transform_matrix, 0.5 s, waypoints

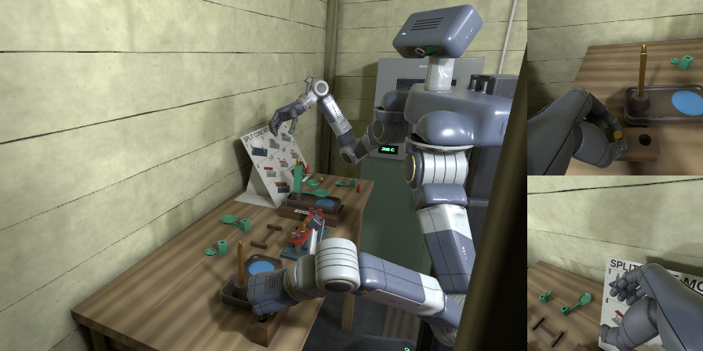R 456 -301 282, 6 70 -71, 100 -9 0, 44, tips 15 17 124, 21 76 126, 4 77 126, -12 77 122, -27 79 109. L 417 370 67, 3 -50 -87, -100 -5 0, 3, tips 15 -31 124, 17 -55 125, 6 -44 70, -10 -40 62, -21 -39 56. Base. Camera 341 925 547, 14 -93 -34, -99 -15 -1
right matrix: 0.057 0.996 0.063 0.456 0.706 -0.085 0.703 -0.301 0.706 0.004 -0.709 0.282; gripper: 0.044; thumb: 0.015 0.017 0.124; index: 0.021 0.076 0.126; middle: 0.004 0.077 0.126; ring: -0.012 0.077 0.122; little: -0.027 0.079 0.109
left matrix: 0.047 -0.999 0.028 0.417 -0.867 -0.054 -0.496 0.370 0.496 -0.001 -0.868 0.067; gripper: 0.003; thumb: 0.015 -0.031 0.124; index: 0.017 -0.055 0.125; middle: 0.006 -0.044 0.070; ring: -0.010 -0.040 0.062; little: -0.021 -0.039 0.056
base: 0.000 0.000 0.000

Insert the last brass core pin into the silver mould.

right matrix: 0.058 0.996 0.063 0.456 0.707 -0.085 0.703 -0.301 0.705 0.003 -0.709 0.282; middle: 0.004 0.077 0.125
left matrix: 0.046 -0.999 0.028 0.417 -0.867 -0.054 -0.496 0.369 0.496 -0.002 -0.868 0.084; gripper: 0.000; thumb: 0.016 -0.042 0.121; index: 0.018 -0.045 0.121; middle: 0.006 -0.044 0.064; ring: -0.010 -0.040 0.058; little: -0.021 -0.040 0.052
